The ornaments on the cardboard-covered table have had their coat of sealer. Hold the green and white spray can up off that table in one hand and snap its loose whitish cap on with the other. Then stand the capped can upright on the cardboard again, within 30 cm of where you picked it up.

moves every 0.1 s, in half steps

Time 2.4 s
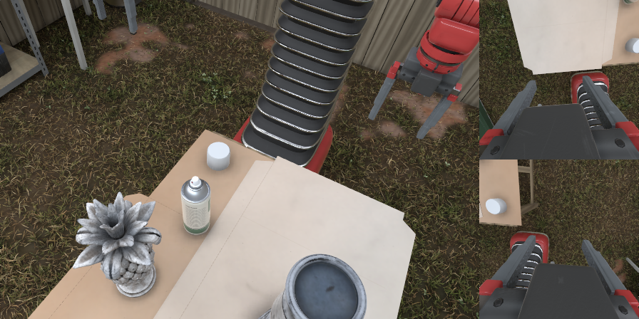C552 R434623440500600500411500546080e454561484 L579617363500600500411500546080e601555406

R502498502 L502498502
R500502502 L502504502
R502516502e501518496 L500518502e496518497
R502536502e501534496 L500536502e498536500
R502550502e501550496 L502550502e496550497
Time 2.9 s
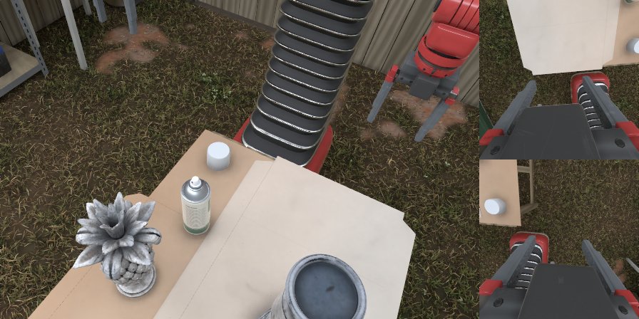C552 R434626440500600500411500546080e454564484 L579620363500600500411500546080e601557406

R500554502e499554496 L502554502e496554497
R500546502e499550496 L502546502e496548497
R502530502e499536496 L500530502e496534499
hold
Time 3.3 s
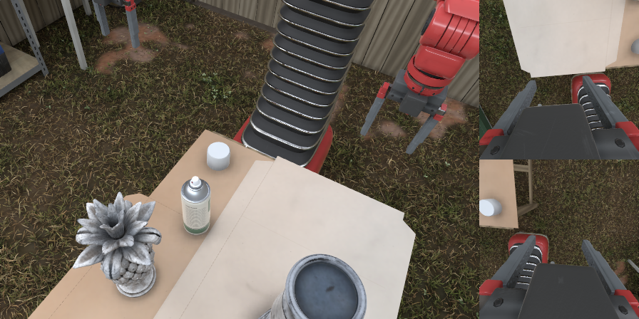C552 R434635440500600500411500546080e454572484 L579628363500600500411500546080e602566406

R502502502
L502498502
hold
hold
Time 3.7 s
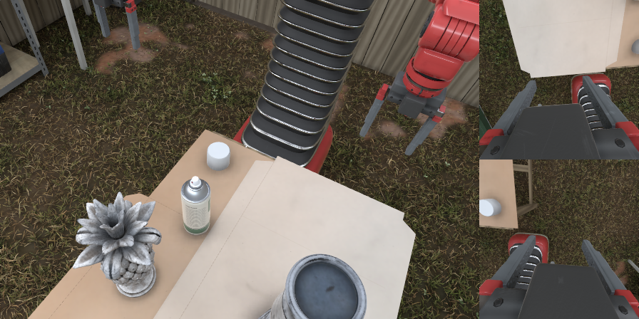C552 R434635440500600500411500546080e454573484 L579629363500600500411500546080e601567406

R512502487494494499500 L482506498495504505500
R522508469490486499500 L460516495490508511500
R539514449482476498500 L435530489486512516500
R551518432478470499500 L415538489481516520500
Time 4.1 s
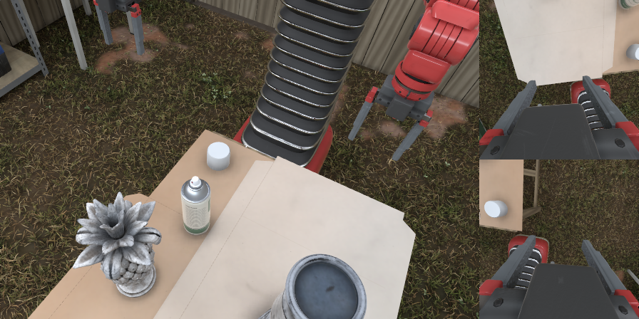C552 R438637434501600494408503538080e455575483 L572632361494600495414497551080e601570407

R562520426474466499500 L403542489479518523500
R564520426472466498500 L399538489476518527500
R559516437474470499500 L412532492478514525500
R549514450478476497500 L426524496481512522500
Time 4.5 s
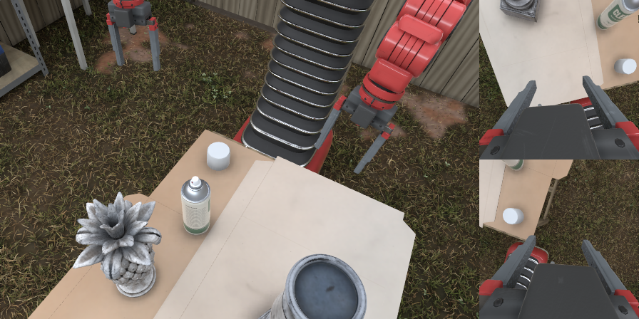C552 R448640421504598480402508519080e460581482 L556639359480597484420493559080e598580410

R544512457480478497500 L436518500483510518500
R539510461482480500500e529558482 L438514498484510516500
R539510465482482500500e544578472 L442514498484508516500e438604526
R541512465482484498500e553586465 L446516499484506516500e421616530
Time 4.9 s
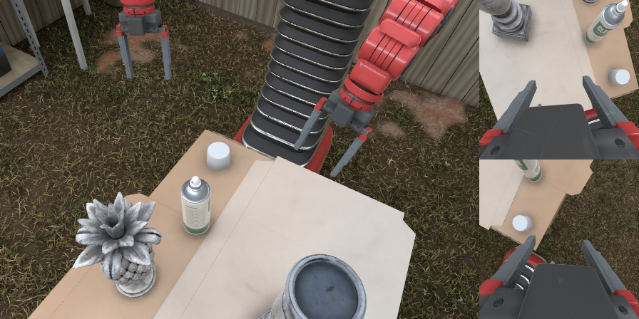C552 R455642414508595470401510506080e464589479 L545641358470593477425492565080e594588413

R539516467482486498500e553572467 L449524501488504517500e417610535
R545518464482484498500e561568464 L443534503485504518500e416598541
R560520456476480499500e578570462 L429534505481506520500e415584549
R575528451470476498500e592578464 L413534505475508523500e408586558
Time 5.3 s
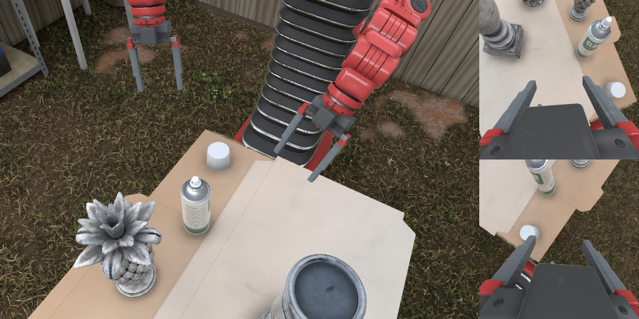C552 R463645407513591460401512494080e475601474 L534646358459586470428489568080e580605420

R583538450468474500500e601584467 L406538508472508527500e407588562
R585550455466474500500e603592471 L406542508470506526500e415596565
R585564465466476501500e602604479 L408544508470504526500e429598567
R584578479467480502500e566576491 L412548511468502526500e443604567
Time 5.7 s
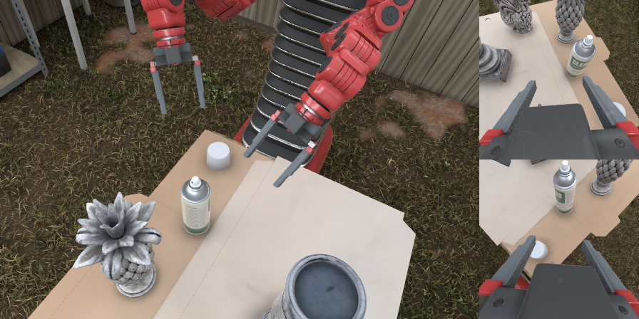C552 R477654399521580444403509477080e492616469 L518653358444572459432489573080e566620431

R582592493473484505500 L415552515466500526500
R576596508477486505500 L421554518465498524500
R571604526481490508500e587616530 L428564523465496524500e474560559
R560604534487492506500 L440568524467494522500
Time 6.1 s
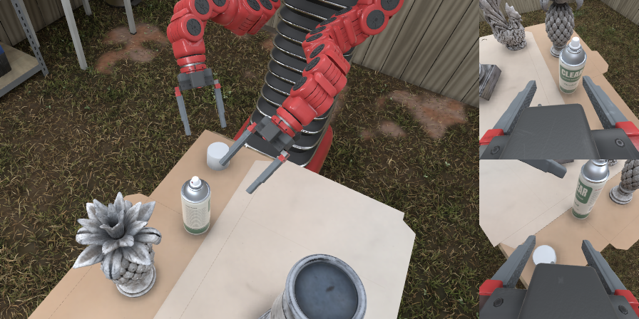C552 R491671400525573436405505468080e510630472 L506665361436556447433493574080e560635443

R549594539493494507500 L450556524467492520500
R535576539497494508500e533550525 L458548527472492514500e488596561
R528558534e535540527 L475544521479494509500e498592542
R521538525 L486528512483496506500e503570527
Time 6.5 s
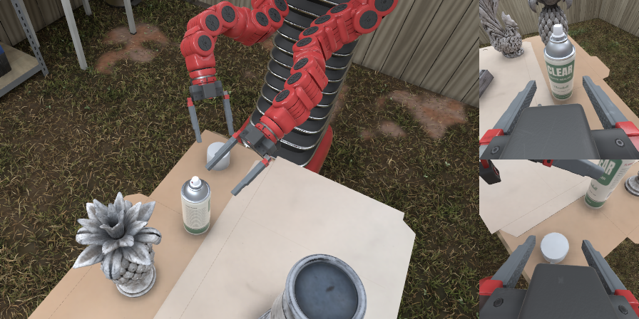C552 R496684407525572435406501465080e518643479 L499673365434542438431499572080e557646455

R517522512 L497514506e504538515
R505504505 L497506506
L497498504
hold
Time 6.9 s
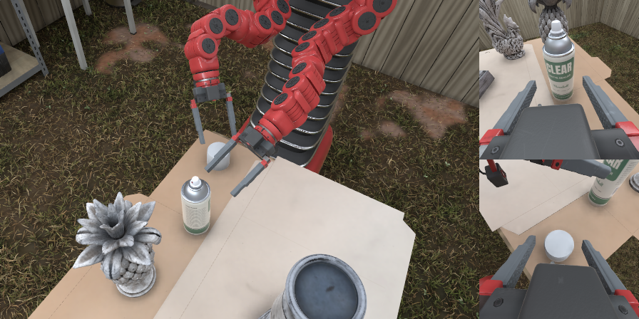C552 R497686408524572435406500465080e520645480 L498675365434540436431500572080e557651457

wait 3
L502496502
R504496503
hold
L502496502
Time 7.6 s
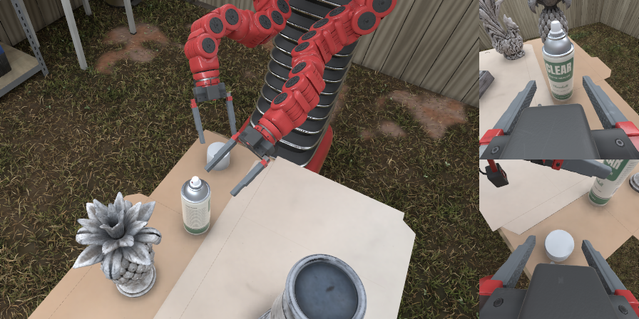C552 R497686408524573436406500465080e520645480 L498675365434540436431500572080e557651457

hold
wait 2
R503514496 L485506488
R503532492 L471516474
R506544489 L460524464
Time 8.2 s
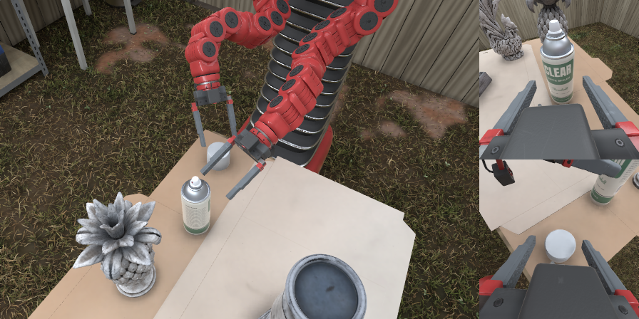C552 R498689407525573436407501464080e520646480 L495677363434540436431500572080e557651454

R504544488500500502500 L463524463
R506540489 L464520467
R506538489 L468518469
R504534488 L469518472
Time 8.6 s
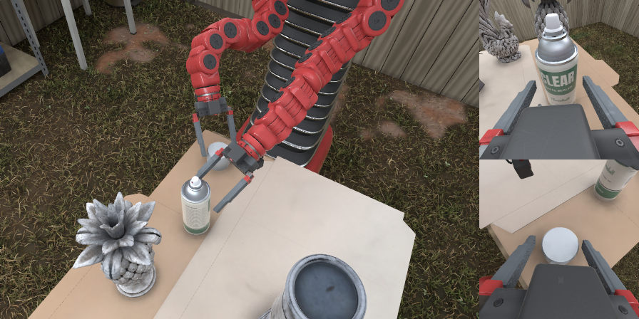C552 R498696404524573436407500464080e519650481 L489681356434540436430500572080e559650444

R506532489 L471518472
R508528489 L475514473
R503524490 L477510475
R503522492 L478512481
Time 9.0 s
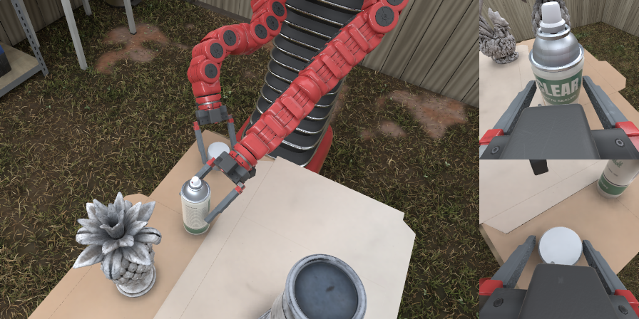C552 R499702402524573436407500464080e518652481 L484684352434539436431500572080e560647434

R505520495 L480508483
R504514497 L490502487
L497498494
hold
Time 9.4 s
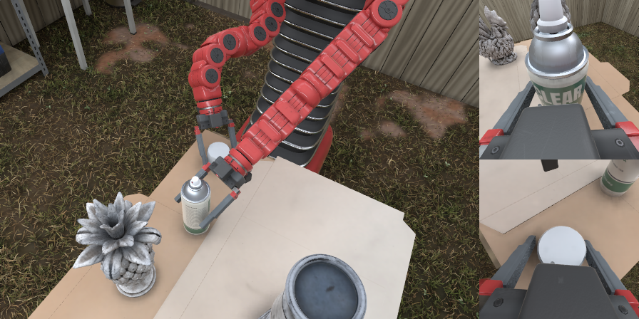C552 R500704401524573436407500464080e518654481 L482685349434540436431500572080e560642428

hold
hold
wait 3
L499494504
hold
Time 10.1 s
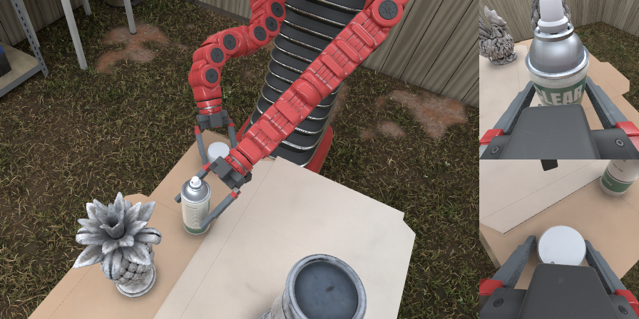C552 R500704401524573436407500464080e518654481 L482685349434540436431500572080e560642428

hold
L499498504
hold
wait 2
R500498500498500500460 L501496504500500500460
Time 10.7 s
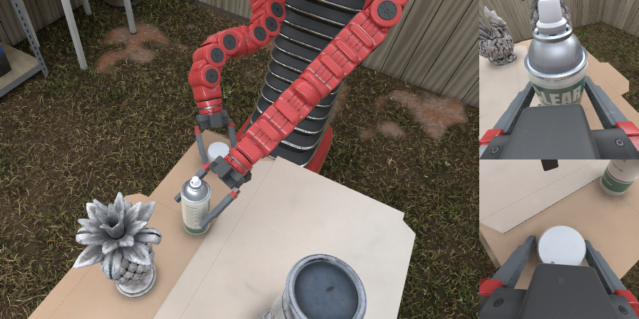C552 R500704401524573436407500464080e518654481 L482685349434540436431500572080e560642428

R500498500498500500460 L501496504500500500460
R500498502500500500460 L502496502500500500460
R500496502500500500460 L500498502500500500460
R500496502500500500490 L500498502500500500460
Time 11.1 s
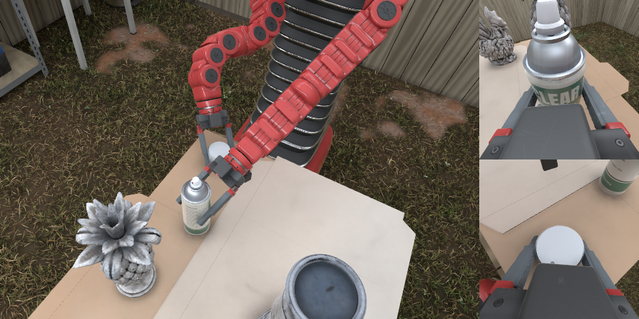C552 R500704401524573436407500464064e518654481 L482685349434540436431500572065e560643428

R502498500500500500490 L500498502500500500490
R500484500500500500490 L500492502500500500490
R500460498 L502484502500500500490
R499426490 L512474504
